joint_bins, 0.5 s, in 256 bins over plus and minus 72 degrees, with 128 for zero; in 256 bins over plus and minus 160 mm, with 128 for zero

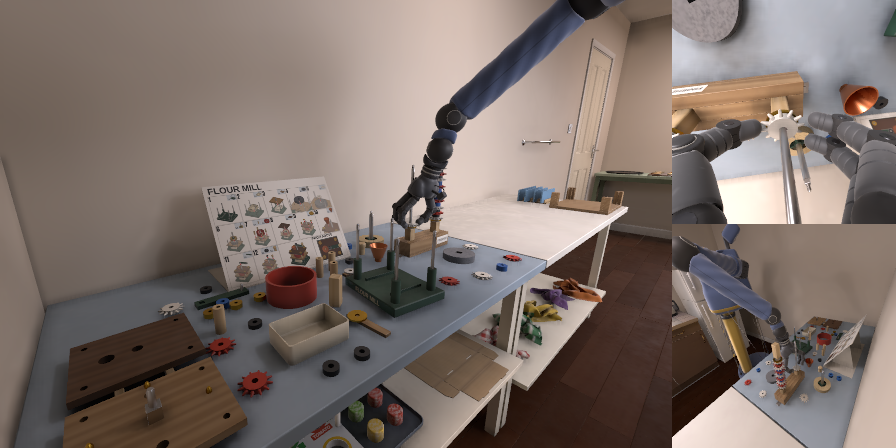R joints 69 124 -114 107 -30 -10 51, 152 -940 107, 20 -25 -95, 94 31 12, 54, tips 0 -39 163, 15 38 165, -15 38 165. Torso joints 798. Base. Camera 608 9 376, -19 -95 -25, -98 20 -1

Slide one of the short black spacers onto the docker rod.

127 132 130 134 126 126 129 91 128 128 128 128 128 128 128 128 128 127 128 128 128
